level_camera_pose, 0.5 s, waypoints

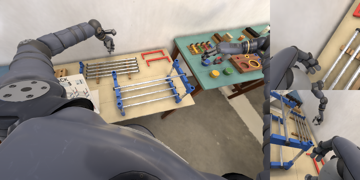R 410 419 396, -33 94 10, -89 -34 29, 36, tips 15 21 124, 24 72 126, 6 72 125, -10 40 66, -21 39 60. L -187 540 615, 0 97 -23, -23 -22 -95, 21, tips 15 -29 124, 24 -65 125, 6 -65 125, -10 -40 66, -22 -40 60. Base. Head 25 63. Camera 684, 0 89 45, 100 0 0
R603605349467594510411466529036t500500500i500500500m500500500r500500500l500500500 L453635404500597477477478405021t500500500i500500500m500500500r500500500l500500500 B500500500 E500500

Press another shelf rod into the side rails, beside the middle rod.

Rm499500500l501500499 L449656408504597478516477404021i500500501
